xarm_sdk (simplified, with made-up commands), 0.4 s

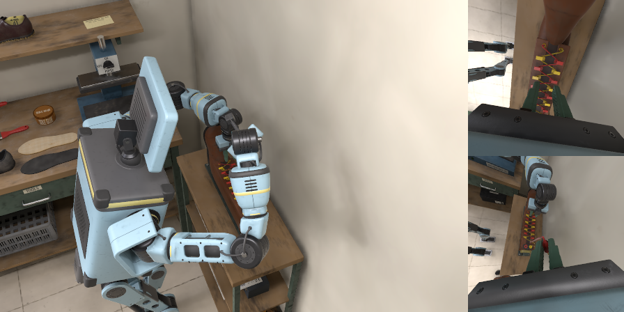R 423 -127 588, 30 62 -72, 83 20 52, 11. L 472 131 251, -1 0 -100, 100 -1 -1, 26. Base. Camera -12 -1066 1617, 27 64 -73, 92 -38 0
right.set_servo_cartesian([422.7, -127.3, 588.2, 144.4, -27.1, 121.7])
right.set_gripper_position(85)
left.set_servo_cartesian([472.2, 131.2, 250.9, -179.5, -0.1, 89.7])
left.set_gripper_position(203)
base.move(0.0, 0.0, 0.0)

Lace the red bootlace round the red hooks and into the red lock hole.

right.set_servo_cartesian([385.0, -87.3, 560.6, 148.7, -44.2, 120.9])
right.set_gripper_position(0)
left.set_servo_cartesian([472.4, 131.0, 250.9, -179.5, -0.1, 89.7])
base.move(0.0, -0.1, 0.0)
